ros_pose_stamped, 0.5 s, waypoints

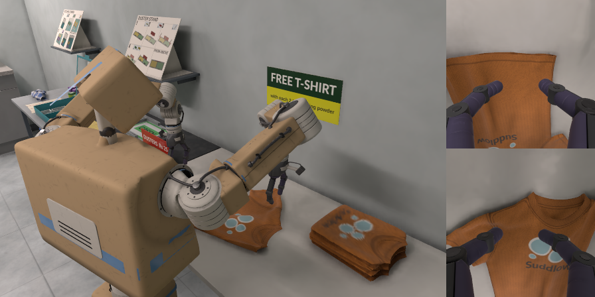R 460 -230 913, -1 5 -100, -100 0 0, 45, tips 0 -31 146, 0 31 147. L 461 201 914, 0 -5 -100, 100 0 0, 46, tips 0 31 146, 0 -31 147. Base. Camera -428 -670 1579, 72 53 -44, 57 -82 -5
right_pose: {position: {x: 0.4599, y: -0.2303, z: 0.9134}, orientation: {x: -0.707, y: 0.706, z: 0.020, w: 0.016}}
right_gripper: {position: 0.0451}
right_thumb: {thumb_x: 0.0000, thumb_y: -0.0310, thumb_z: 0.1461}
right_index: {index_x: 0.0000, index_y: 0.0307, index_z: 0.1467}
left_pose: {position: {x: 0.4606, y: 0.2010, z: 0.9140}, orientation: {x: 0.707, y: 0.706, z: -0.017, w: 0.019}}
left_gripper: {position: 0.0456}
left_thumb: {thumb_x: 0.0000, thumb_y: 0.0314, thumb_z: 0.1458}
left_index: {index_x: 0.0000, index_y: -0.0307, index_z: 0.1468}
base: {forward: 0.0000, left: 0.0000, turn_left: 0.000}

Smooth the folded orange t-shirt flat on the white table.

right_pose: {position: {x: 0.4652, y: -0.2155, z: 0.8389}, orientation: {x: -0.737, y: 0.675, z: 0.021, w: 0.014}}
right_thumb: {thumb_x: 0.0000, thumb_y: -0.0310, thumb_z: 0.1457}
right_index: {index_x: 0.0000, index_y: 0.0306, index_z: 0.1468}
left_pose: {position: {x: 0.4600, y: 0.1941, z: 0.8393}, orientation: {x: 0.707, y: 0.707, z: -0.016, w: 0.019}}
left_gripper: {position: 0.0454}
left_thumb: {thumb_x: 0.0000, thumb_y: 0.0313, thumb_z: 0.1458}
left_index: {index_x: 0.0000, index_y: -0.0306, index_z: 0.1469}
base: {forward: 0.0001, left: 0.0000, turn_left: 0.001}
